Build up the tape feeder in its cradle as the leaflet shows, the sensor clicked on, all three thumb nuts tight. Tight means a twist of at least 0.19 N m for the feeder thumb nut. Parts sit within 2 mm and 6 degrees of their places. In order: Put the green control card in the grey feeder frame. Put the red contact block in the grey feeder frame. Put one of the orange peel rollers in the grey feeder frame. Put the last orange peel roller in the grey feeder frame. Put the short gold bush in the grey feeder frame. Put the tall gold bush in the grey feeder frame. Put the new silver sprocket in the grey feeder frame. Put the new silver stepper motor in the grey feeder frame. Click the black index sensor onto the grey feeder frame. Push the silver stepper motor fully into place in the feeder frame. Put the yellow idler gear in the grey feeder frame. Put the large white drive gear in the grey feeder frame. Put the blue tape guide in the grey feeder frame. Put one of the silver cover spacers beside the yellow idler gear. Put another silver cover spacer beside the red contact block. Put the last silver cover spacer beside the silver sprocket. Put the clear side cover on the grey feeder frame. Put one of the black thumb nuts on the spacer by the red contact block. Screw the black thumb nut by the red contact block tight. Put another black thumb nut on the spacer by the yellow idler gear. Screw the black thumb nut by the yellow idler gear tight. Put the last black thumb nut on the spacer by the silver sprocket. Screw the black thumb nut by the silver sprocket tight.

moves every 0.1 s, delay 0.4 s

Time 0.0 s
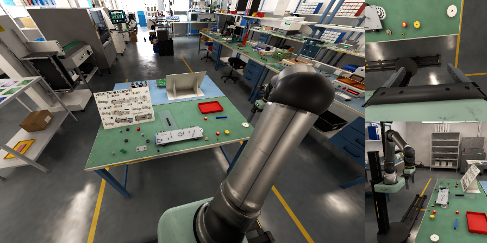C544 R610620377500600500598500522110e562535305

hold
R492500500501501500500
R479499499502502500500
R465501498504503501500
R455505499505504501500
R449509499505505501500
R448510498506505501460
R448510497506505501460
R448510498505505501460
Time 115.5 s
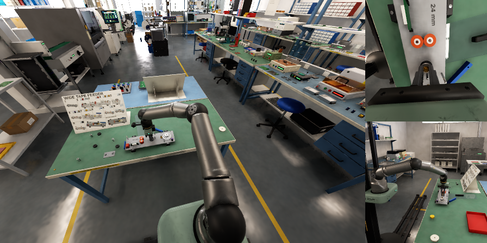C544 R443681391500600500478500598014e518589354

R503500501
hold
hold
R501502500
R500503500
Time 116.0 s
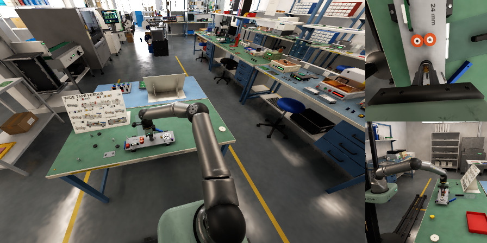C544 R444681392499600501478499598014e519588354

hold
hold
R501501500500500500514
R501500500500500500508
hold
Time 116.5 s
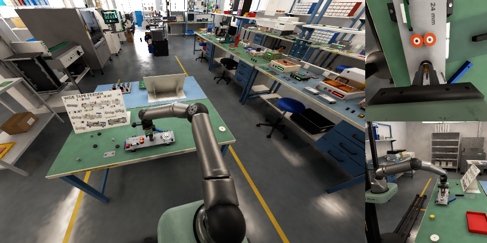C544 R443682392500600500478500598014e519589354

hold
hold
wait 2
R501487500
R504473500e508487497
R517467501500501500500
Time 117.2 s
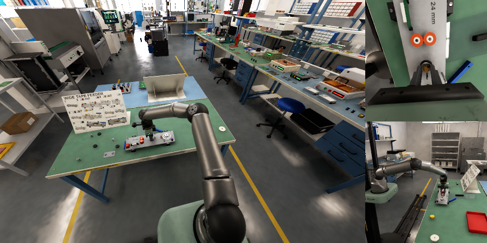C544 R444682392500600500478500598022e519589354

R532468503500503500500
R543475504499504500500
R548485504499504500531e540483493
R551493504500504500500e541486492
R553497504500504500500e539488491
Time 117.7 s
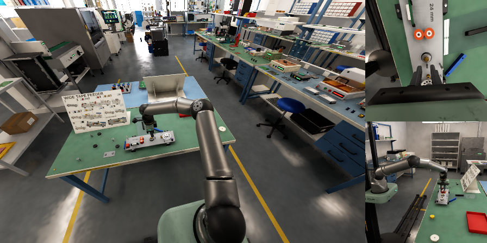C544 R449670392500600500479500598022e523583352

R552498504499504500500e537490490
R552499505499504500500e536492488
R553499505500504499500e535493487
R552499504500504499500e533494486
R552499505500504500500e532494485
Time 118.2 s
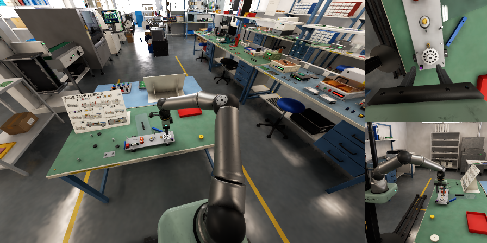C544 R474664394500600500486499599053e545573348

R552499505500504500500e531495484
R552499504500504500500e529496484
R552501504500504500500e528499484
R552505504500504500500e526502486
R549510504500504500500e524505489
